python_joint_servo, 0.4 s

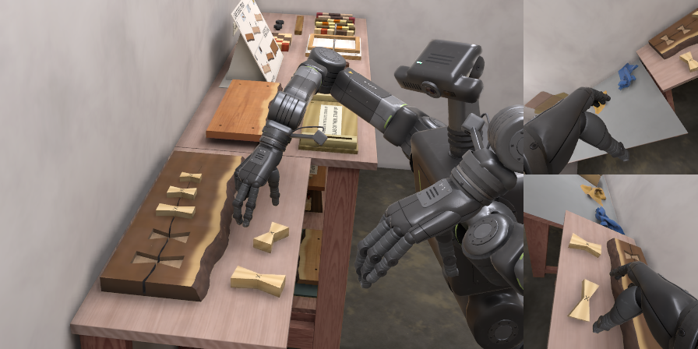R joints 128 44 -100 118 -87 55 -151, 472 -68 76, 0 0 -100, 67 75 0, 96, tips 15 -9 124, 23 102 125, 6 102 125, -10 41 66, -21 39 59. L joints 59 112 5 105 115 -97 16, 308 447 290, 0 0 -100, -100 0 0, 96, tips 15 12 123, 21 -106 124, 4 -106 125, -13 -107 122, -28 -104 102. Torso joints 145. Base. Camera 548 1131 779, -6 -89 -46, -100 5 3
right.servo_j([2.230, 0.776, -1.748, 2.054, -1.527, 0.960, -2.641])
right.gripper.move(0.096)
right.move_thumb(0.015, -0.009, 0.124)
right.move_index(0.023, 0.102, 0.125)
right.move_middle(0.006, 0.102, 0.125)
right.move_ring(-0.010, 0.041, 0.066)
right.move_little(-0.021, 0.039, 0.059)
left.servo_j([1.023, 1.961, 0.086, 1.833, 2.013, -1.697, 0.277])
left.gripper.move(0.096)
left.move_thumb(0.015, 0.012, 0.123)
left.move_index(0.021, -0.106, 0.124)
left.move_middle(0.004, -0.106, 0.125)
left.move_ring(-0.013, -0.107, 0.122)
left.move_little(-0.028, -0.104, 0.102)
torso.move(0.145)
base.move(0.000, 0.000, 0.000)

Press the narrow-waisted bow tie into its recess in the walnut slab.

right.servo_j([2.170, 0.796, -1.740, 2.130, -1.529, 0.912, -2.746])
right.move_thumb(0.015, -0.010, 0.124)
right.move_index(0.023, 0.102, 0.126)
right.move_middle(0.006, 0.103, 0.125)
right.move_ring(-0.010, 0.041, 0.065)
